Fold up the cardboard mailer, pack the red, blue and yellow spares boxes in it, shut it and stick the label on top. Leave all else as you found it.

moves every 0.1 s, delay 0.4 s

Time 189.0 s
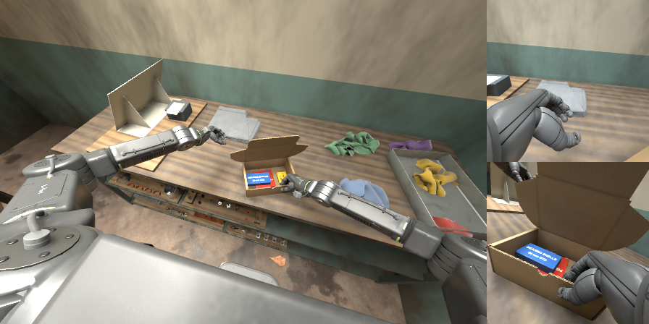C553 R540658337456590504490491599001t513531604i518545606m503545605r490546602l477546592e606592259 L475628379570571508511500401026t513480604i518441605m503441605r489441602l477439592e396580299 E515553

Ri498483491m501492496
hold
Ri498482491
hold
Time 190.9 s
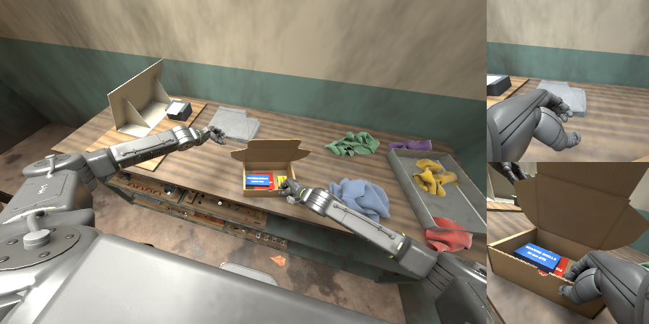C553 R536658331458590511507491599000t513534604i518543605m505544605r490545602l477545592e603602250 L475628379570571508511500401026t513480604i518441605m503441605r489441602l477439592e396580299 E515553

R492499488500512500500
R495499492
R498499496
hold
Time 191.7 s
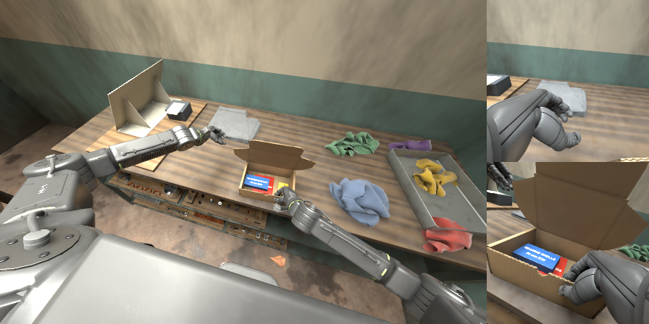C553 R531658325461590520528491596000t513534604i518543605m505544605r490545602l477546592e597610242 L475628379570571508511500401026t513480604i518441605m503441605r489441602l477439592e396580299 E515553

R501499498
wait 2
Rt502515494i499491496m500496498r500498499l500499500 Lt500506500i500494500m500494500r500494500l500495500
Rt500499500i500499500m500499500r500499500l500501500 Lt500509500i500491500m500491500r500491500l500492500
Ri500501500m500501500r500501500
Rt500499500i500501500m500502500r500502500l500502500
Rt500499499i500502499m500502499r500503500l500502500 Lm500499500
Rt500498500i500503500m500503500r500503500l500503500 Ll500499500
Rt500492500i500512500m500508500r500508500l500509500
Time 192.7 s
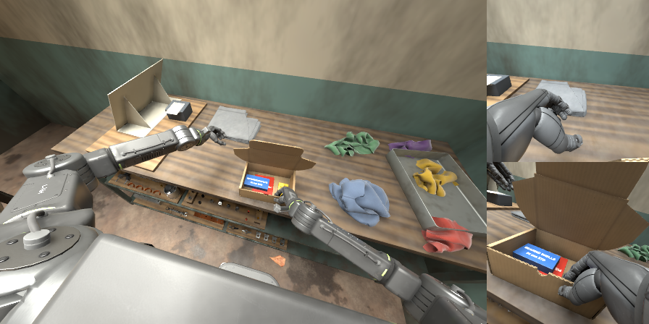C553 R531658324461590520528491596001t513531604i518544606m505545605r490546602l477547592e597610242 L475628379570571508511500401041t513487604i518434605m503433605r489433602l477432592e396580299 E515553

R500499499t500487501i500515500m500514501r500512500l498513500
Rt500483501i500517500m499513500r500516500l499513501
Rt500481500i500517500m499514500r500518500l499518500
Rt500481500i500517500m499515500r500515501l500515499
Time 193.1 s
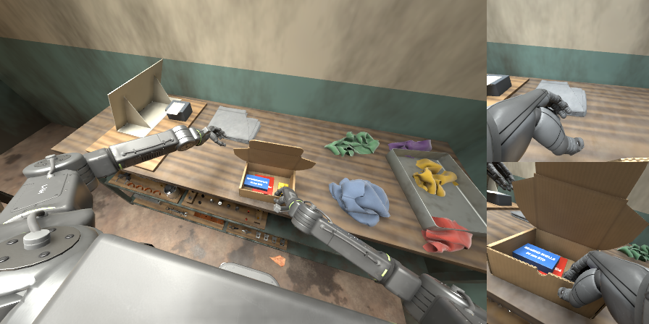C553 R531658324461590520528491595005t513530604i518547605m505548605r490549602l477549592e597610242 L475628379570571508511500401044t513489604i518432605m503432605r489432602l477430592e396580299 E515553

Rt500482500i500518500m500518501r500515500l500515497
Rt500483499i500517499m500521500r500518500l501513495
Rt500488498i500512498m500516499r500513500l501510495
Rl500508496
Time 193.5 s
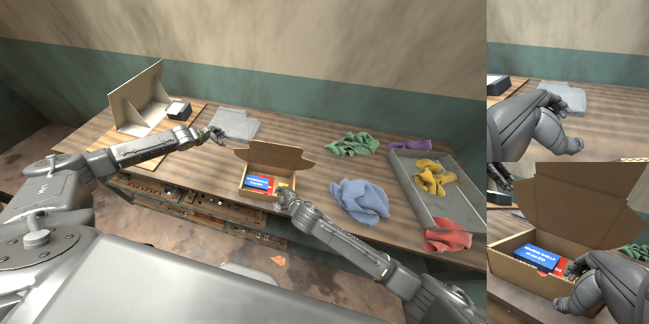C553 R531658324461590520528491595044t513510605i518568606m504565605r490568602l476570593e597610242 L475628379570571508511500401044t513489604i518432605m503432605r489432602l477430592e396580299 E515553

Rr500504500
hold
Rl500501499
hold
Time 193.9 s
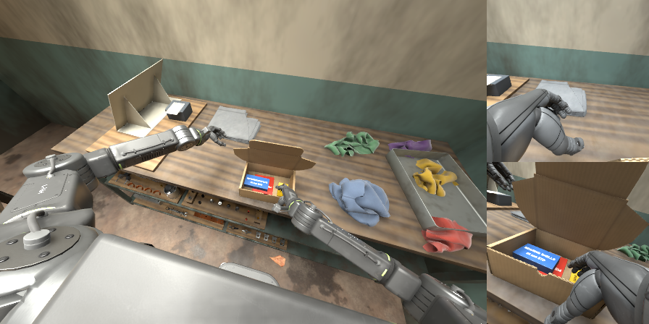C553 R531658324461590520528491595081t513491604i518588605m504587605r490587603l477584588e597610242 L475628379570571508511500401044t513489604i518432605m503432605r489432602l477430592e396580299 E515553

hold
hold
hold
hold
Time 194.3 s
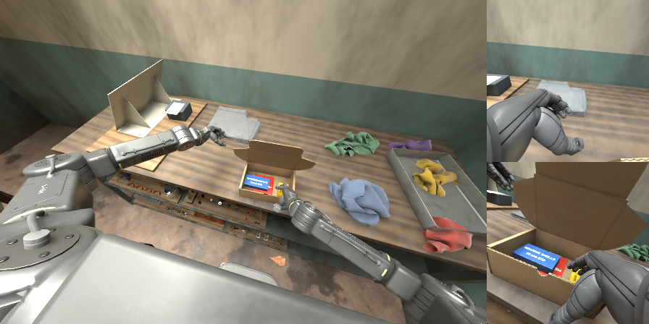C553 R531658324461590520528491595081t513489603i518586605m504589605r489590603l476588586e597610242 L475628379570571508511500401044t513489604i518432605m503432605r489432602l477430592e396580299 E515553

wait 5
R501495499500502501500 L502492495501500500500
R501488499500504501500 L505479488504502501500
R500482498499506501500 L508468481506503501500
R499478498499506500500 L509461477508503502500
R500476498500506500500 L510460476508504502500
R500475499501505500500 L511460476508504502500
R501475499503503498500e503496504 L515466476507505501500
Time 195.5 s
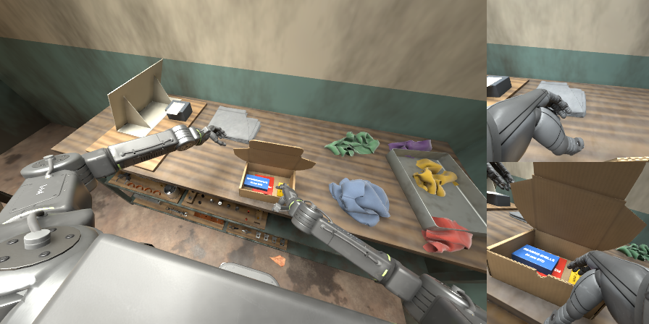C553 R531657324461590521530491595081t513489603i518586605m504589605r490590603l476588585e597610242 L476626378570571508510502401044t513489604i518432605m503432605r489432602l477430592e395580298 E515553

R502474499508499495500 L519476476505506501500
R505476498513495492500 L519486479503506500500
R506481499516491491500 L517492483502505500500
R507486499517489490500 L513495487
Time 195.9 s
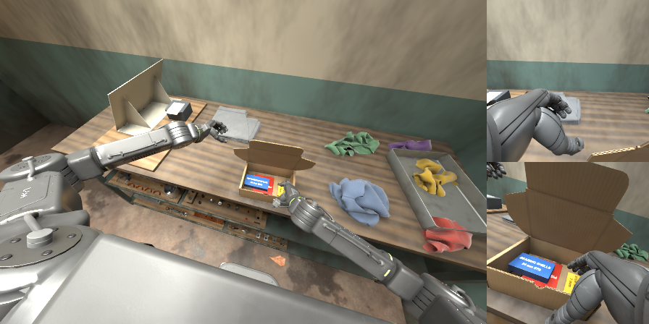C553 R531649324462590523537492593081t513489603i518586605m504589605r490590603l476588585e597610243 L479613370568572512506511401044t513489604i518432605m503432605r489432602l477430592e391576296 E515553

R507489499517488490500 L511497490501503500500
R508491499517488490500 L509498491
R507493500516488491500 L508498492500502500500
R508494501516488491500 L507498493500502500500
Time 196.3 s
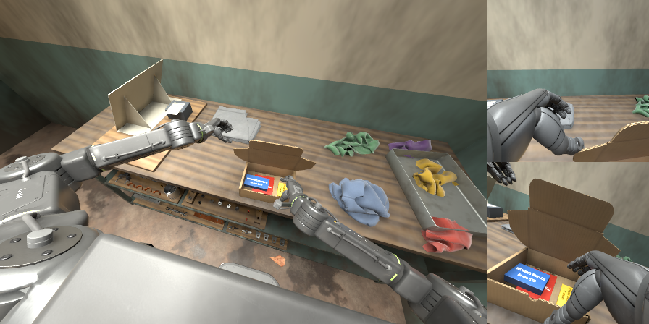C553 R533641325468589533532478592081t513489603i518587605m504589605r490590603l476588585e599609242 L485606364568572512500516401044t513489604i518432605m503432605r489432602l477430592e390576295 E515553

R508494501516487491500e511491491 L507498494
R508494501516487491500e510492491 L507499494
R508495502516486491500e509493490 L506499494500501500500
R509496502516486491500e506495489 L506498494500502500500
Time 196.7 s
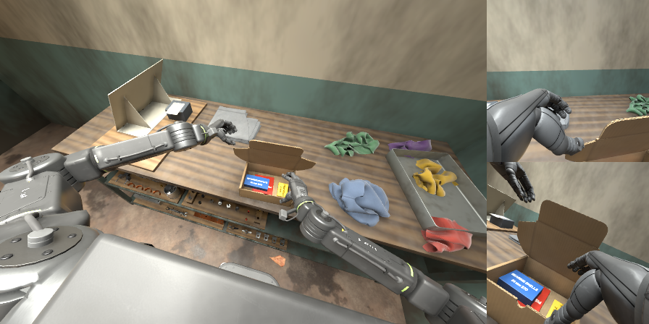C553 R535637326473584547513455588081t513489603i518587605m504589605r490590603l476588585e604605237 L488606360569572510497517401044t513489604i518432605m503432605r489432602l477430592e391577296 E515553

R509496503515485491500 L505498495
R509496504515485491500 L505498495
R509496506514484492500 L505499496500501500500
R503493509514483493500e474528478 L504499496
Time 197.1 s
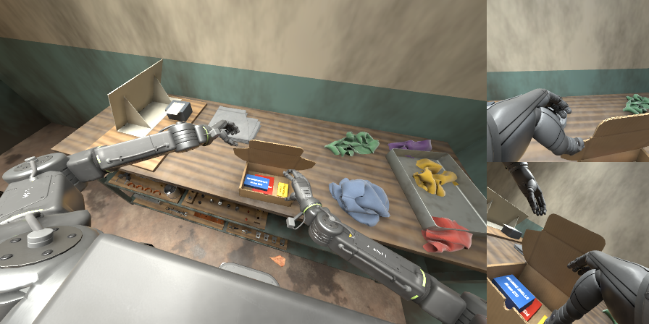C553 R538635327473578557496440580081t513489603i518587605m504589605r490590603l476588585e607603234 L490605359569572509496517401044t513489604i518432605m503432605r489432602l477430592e392578296 E515553

R506498508510485493500e449547467 L503499496499501500500
R511503507507487493500 L502499497499501500500
R516513510503487493500 L502499497
R513518519503484496500 L502499498499501500500
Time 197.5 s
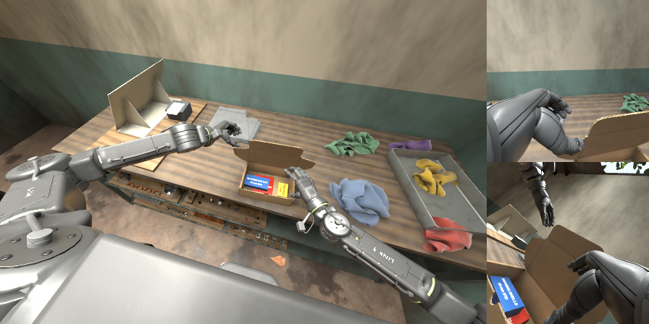C553 R541634329470569565476428565081t513489603i518587605m504589605r490590603l476588585e607603230 L492605358569572508494517402044t513489604i518432605m503432605r489432602l477430592e393578297 E515553

R508514520502485498500 Le501496503
R504508514
R502502505501496500500
R500499499
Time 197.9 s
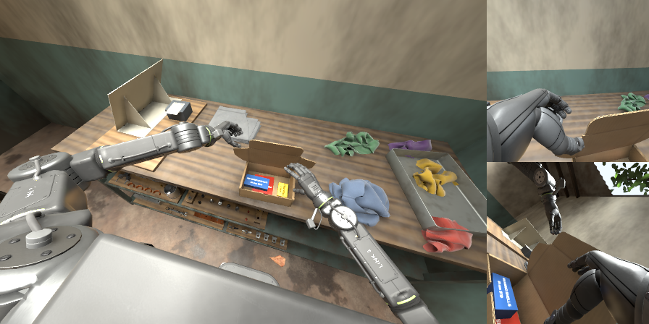C553 R543634332463566565460425552081t513489603i518588605m504589605r490590603l476588585e591617222 L493605357569572507493516401044t513489604i518432605m503432605r489432602l477430592e393578298 E515553

hold
L500499498
hold
R500501500499500500500 L504500498500501500500
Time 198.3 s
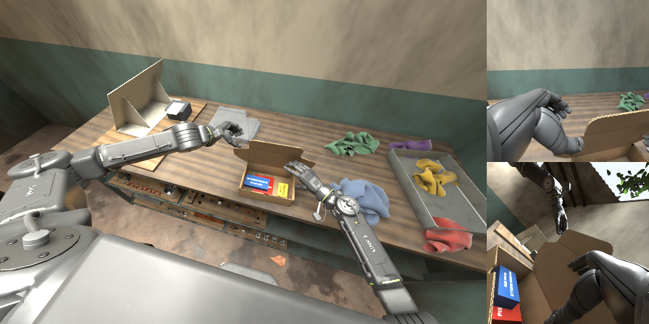C553 R545638337455565561452425545081t513489603i518588605m504589605r490590603l476588585e586620228 L493605357569572506492515401044t513489604i518432605m503432605r489432602l477430592e393577298 E515553

R500503501498498500500 L512500495500502499500
R500506502497497501500 L519500493500503499500
R500507503497496501500 L523500491500503499500
R501508503497496501500 L525500492500503500500
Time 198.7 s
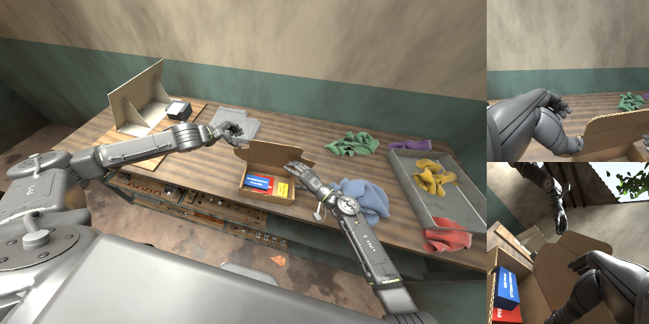C553 R545638337455565561452424545081t513489603i518588605m504589605r490590603l476588585e586620229 L493605357569572506492515401044t513489604i518432605m503432605r489432602l477430592e393577298 E515553

R500508503497496501500 L525500491500503500500
R500508503496496501500 L525500491501503500500
R500508503496496501500 L525500491501504499500
R500508504496496500500 L525500491
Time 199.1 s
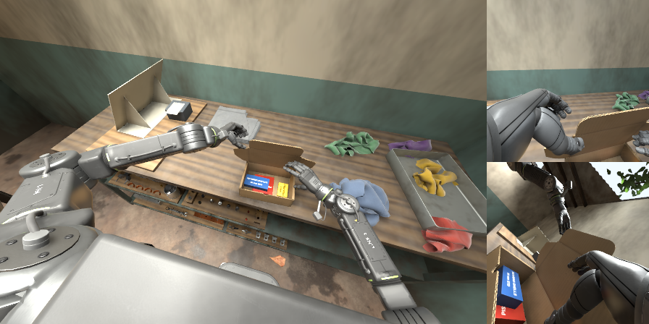C553 R544640338453566558451425546081t513489603i518588605m504589605r490590603l476588585e586620231 L499605355570572504490515402044t513489604i518432605m503432605r489432602l477430592e396579300 E515553

R500509503496496500500 L525500491500504499500
R500510504t499498500 L521500493500503500500
R499509503499498501500 L513500496
R498508503500499501500t497495498
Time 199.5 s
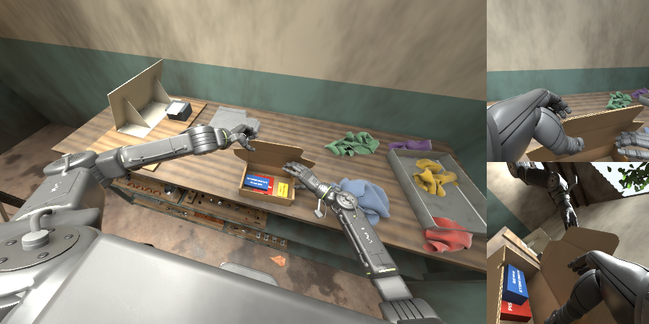C553 R544643339449568552450427546081t513491603i518588605m504589605r490590603l476588585e586619235 L508605352570571501486515402044t513489604i518432605m503432605r489432602l477430592e403584304 E515553

Rt496493497 L501500501
Rt495492497
Rt495490497
Rt495489496
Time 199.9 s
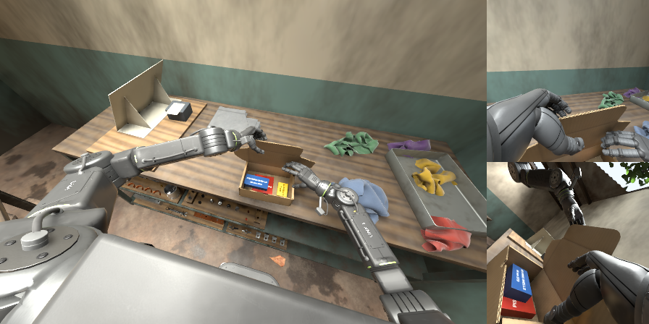C553 R545644341448570548448429548081t516494605i518588605m504589605r490590603l476588585e587618239 L514605351570571499483516403044t513489604i518432605m503432605r489432602l477430592e407586307 E515553

Rt495489496
Rt495489496
Rt493490496
Rt495490497 L500500501
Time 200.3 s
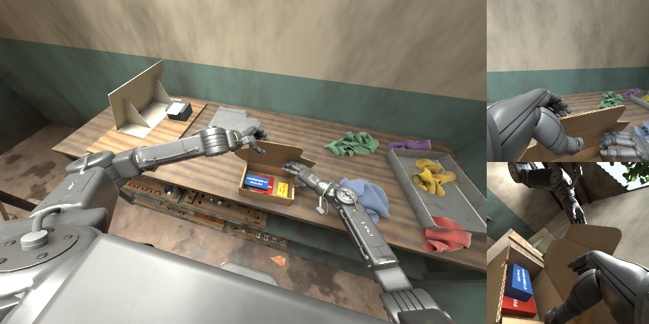C553 R545644341448571547448429548080t515496604i518588605m504589605r490590603l476588585e587618239 L515605350570571499483516403044t513489604i518432605m503432605r489432602l477430592e408586307 E515553

Rt495490497 L501500501
Rt494490497 L501500501
Rt495490497
Rt496490497
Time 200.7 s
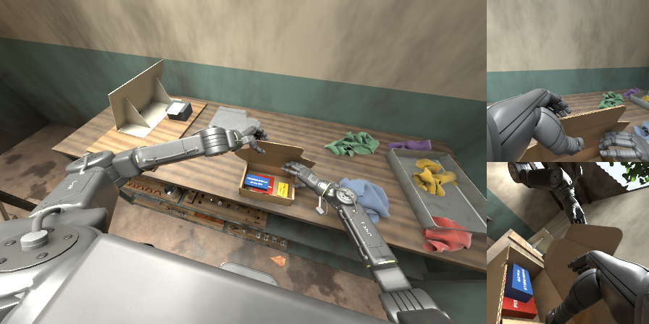C553 R544644341447571548448429548080t513496603i518588605m504589605r490590603l476588585e587618239 L515605350570571499483516403044t513489604i518432605m503432605r489432602l477430592e408586307 E515553

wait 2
Rt497491497
R501500500
R502494501t497491498
R504493501
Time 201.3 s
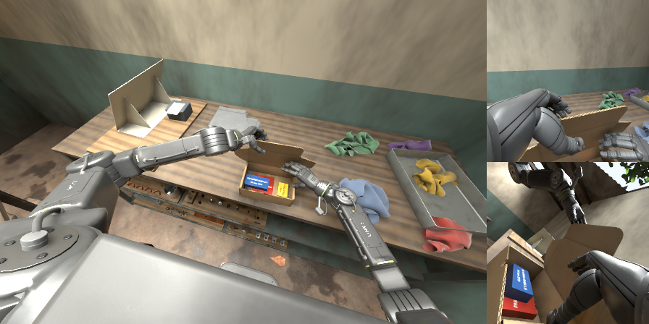C553 R544645341447570548448429547079t513497604i518588605m504589605r490590603l476588585e587619239 L515605351570571499483516403044t513489604i518432605m503432605r489432602l477430592e408586307 E515553

R506498499t497493498
R506506497t498496499l499502499
R504512496t499498499l500500501
R501513497t499496499
Rt499494499l500499501
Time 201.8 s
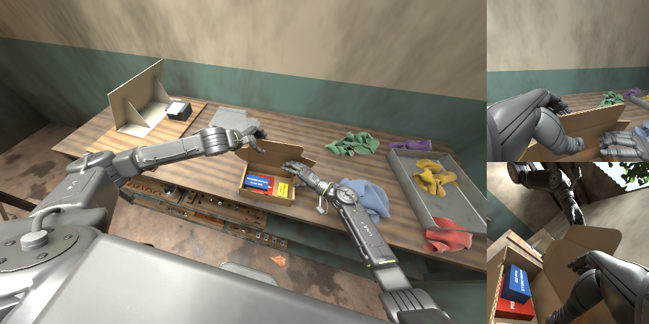C553 R545643341447570548448429547081t512492603i518588605m504589605r490590603l477588585e587618238 L515605350570571499483515403044t513489604i518432605m503432605r489432602l477430592e408586306 E515553

R499510500t500491498
Rt501489498
Rt501487497
Rt500485497
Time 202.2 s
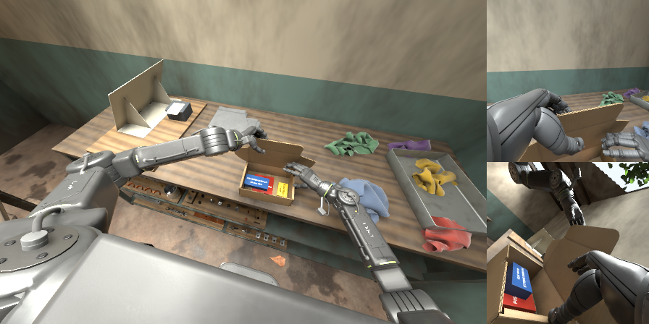C553 R546645341447570548448428547075t512501604i518588605m504589605r490590603l477587586e587618239 L515605351570571499483516403044t513489604i518432605m503432605r489432602l477430592e408586307 E515553

Rt500484497
Rt501484497
hold
Rt502485498 L501500498500501500500
L508501488502504504500e505497505
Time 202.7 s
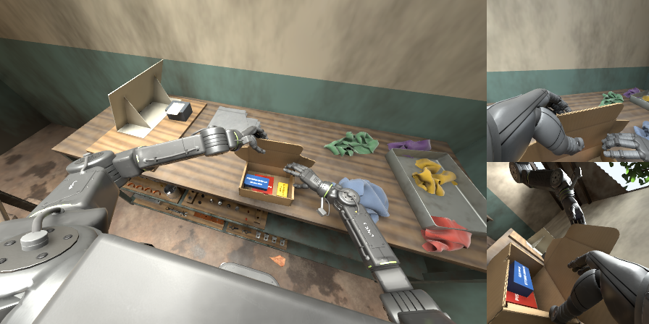C553 R547645341448571548448429547073t513503603i518588605m504589605r490590603l476588586e587618239 L515605351570571499483516403044t513489604i518432605m503432605r489432602l477430592e408586307 E515553

Rt502485498 L516503476504507508500e511497509
L519506467505509513500e515499511
Rt503485498 L516509463507509516500e518501510
L510513465508507518500
Rt504484497 L505518468510505519500
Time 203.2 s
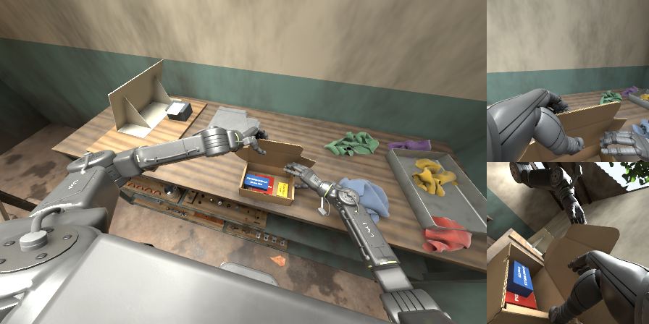C553 R547645341448571548448429547074t513502604i518588605m504589605r490590603l476588586e587618239 L516606349568573498480516403044t513489604i518432605m503432605r489432602l477430592e408586308 E515553

Rt505483497l495504498 L501521476510505519500i500501500m500503499r501503500
Rl494505498 L499525483510506519500r501504500
Rt507482497l493506497 L499528490510507518500m501505499r501505500
Rt508482497l492506497 L499532495511507517500m501506500
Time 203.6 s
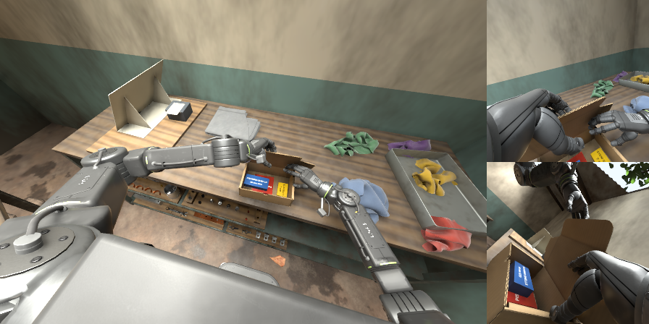C553 R547645340448570548448429547072t512504604i518588605m504589605r490590603l481585587e587618239 L521609337554584500468520407046t513489604i518431605m503430606r489429602l477430592e413586311 E515553

Rt509482497l491507497 L500535500514504512500r500504499e510511498
Rt509482497 L501535505517501507500m500505500r500504499
Rt510481497l490508496 L502532510520499502500
Rl491508495 L503527513519498498500r500502500
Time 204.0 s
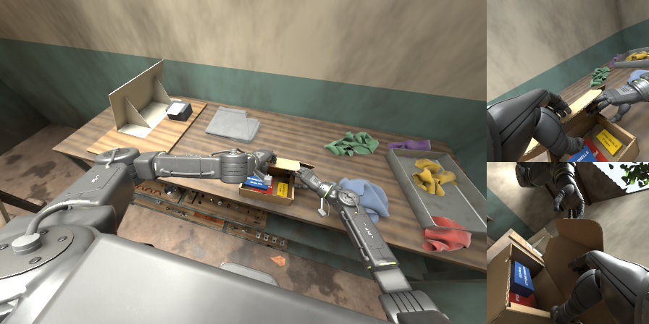C553 R547646341448570549448428546072t511504604i518588605m504589605r490590602l482583588e587619239 L520618332533594510456525414045t513489604i518432605m504431605r490431602l477430592e419589313 E515553

Rt509482496l493507495 L502518510514498497500m500501501
Rt509482496l495505496 L500508505506499497500m500499501r500500501
Rt510481495l496503497 L496491498495500496500m500497500r500499501
R496506500t508482496l496502498 L491475492486502493500
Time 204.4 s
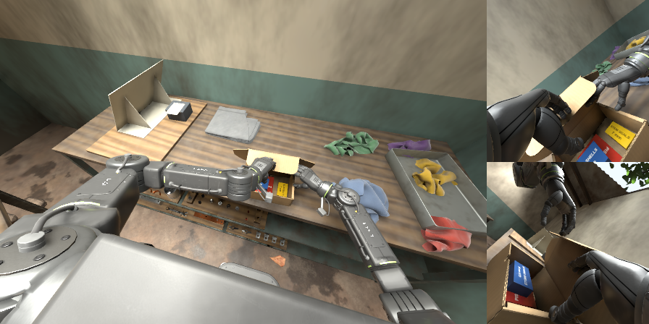C553 R547645341448570548447429547073t513503604i518588605m504589605r490590603l474589585e587618239 L521628335528591531455541421042t513489604i518433605m504435605r490434601l477430592e422594310 E515553

R494499499t509481496l498501499 L487466491481502490500r499499501e476476505
R492492497t507481495 L483464493480502488500r499499501
R490484493t509481495l500501499 L479463500482501486500
R491478489501501501500t506484494l501501499 L474461507485500484500
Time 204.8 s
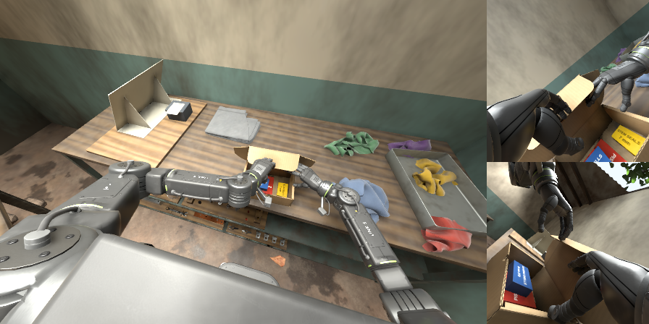C553 R547645341448570548447429547073t515503604i518588605m504589605r490590603l471591584e587618239 L520626335532590530457542420043t513489604i518433605m504433605r490433602l477430592e419595308 E515553

R492478485504504500500t502493498l504500500e503500481 L464462516490498482500
R494483482506506499500t495503502l505499500 L456466525494497482500
R495490480508508499500t493506503 L449472532498496483500r500500499
R497494481509508499500 L450477535500496485500
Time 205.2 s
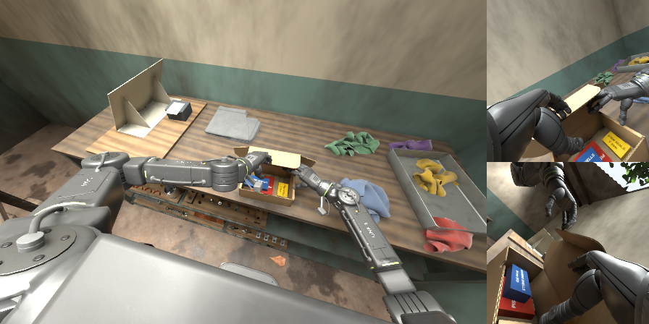C553 R544641339448570548448429547081t522485600i518588605m504589605r490590603l472589585e589617236 L514614333546588511461531413044t513489604i518433605m504433605r489432603l477430592e408585307 E515553

R499497487507506499500 L464485526
R500499493t497501501 L482493513500498495500
hold
hold
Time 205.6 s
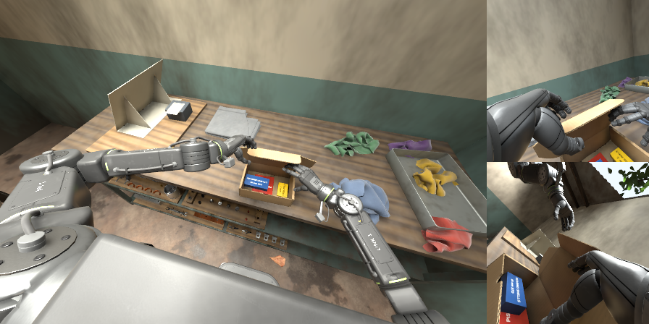C553 R543636334452567556450426546081t517487602i518588605m504589605r490590603l477586587e590618229 L501604341561579509470533411044t513489604i518433605m504433605r489433602l477430592e396578300 E515553

hold
hold
hold
hold
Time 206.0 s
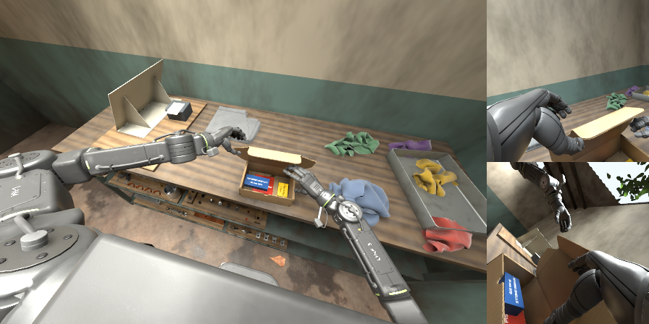C553 R543636332455565561452425544081t513489603i518588605m504589605r490590603l477585587e587619224 L495602346566575510474535410044t513489604i518433605m504433605r489432602l477430592e389573295 E515553

R499501499 L500499498
hold
hold
L500500498
hold
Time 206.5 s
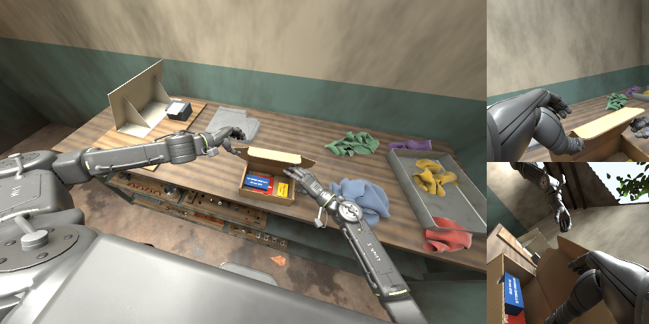C553 R543636332455565561452425544081t513489603i518588605m504589605r490590603l477585587e587619224 L495602346566575510474535410044t513489604i518433605m504433605r489432602l477430592e389573295 E515553

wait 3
R506498502496505504500t500510502i500494501m500493501r500494500l500494503 L496504503499498500500t500495500i500505500m500505500r500505500l500505500
R512496504492510509500t500516502i500489501m500488501r500488500l500490505 L493509507497496499500l500509500
R517495506490513512500t499515501i500489500m500487500l500489504 L491512510495494499500t500495500i500505500r500505500l500504500
R518495506489514513500t499510500m500489500r500490499l500489502 L491513510495494498500t500496500i500505500m500504500r500505500l500503500
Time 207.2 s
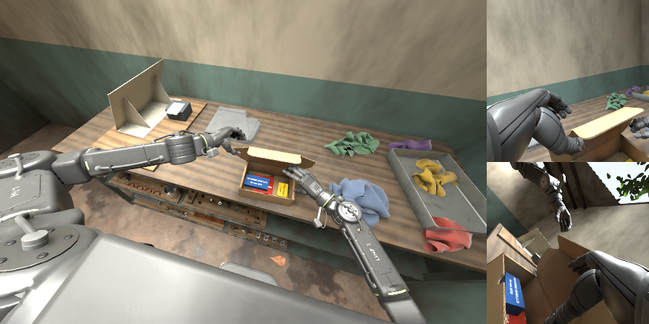C553 R543636332455565561452425544081t513489603i518588605m504589605r490590603l477585587e587620224 L494602346566575510474535410044t513489604i518433605m504433605r489432602l477430592e389573295 E515553

R517496506489515513500t500509499i500493499m500488500r500489500l500489500 L491513510495494498500t500496500m500504500l500502500
R516496506489515513500t500511500i500489500m500488500r500489500l499489500 L490513510495494499500i500502500m500501500e500500500
R515495505489515513500t500512500i500488500m500488500r500488500l499496500 L490513510495494499500t500488498i500506499m500503500
R515494505489514513500i500489500m500494500r500489500l500496500e551454523 L491512510495494499500t500498500i500501500m499500500
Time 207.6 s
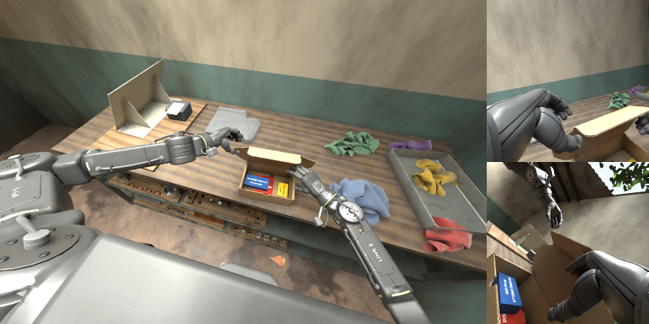C553 R546636333455566560462425554062t513503605i518577606m504578606r490580603l477576591e589618223 L493604348566574510478532408035t513484604i518437605m504437605r489437602l477437592e389574294 E515553

R518495504489515513500t500503500i500494500m500495500r500495500e547451526 L491512510495495499500t500492498i500505499m500503499
R520497504488515513500t500501500i500498500m500498500r500496500e534459522 L491512509495495499500t499505501i500498501m500500501
R519498504488515512500t501509498i500495499m500496499 L491512509495495499500m500500501
R518497505488515512500t500501500i500499500m500499500 L491512509496494498500
